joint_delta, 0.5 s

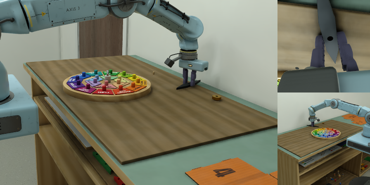R joints -4 74 4 41 -26 74 -32, 775 59 784, 3 -1 -100, 32 -95 2, 21. Torso joints 495. Base. Camera 3 -894 1126, 48 82 -31, 87 -50 4

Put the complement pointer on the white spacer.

R502397509599495504460479 B500500500
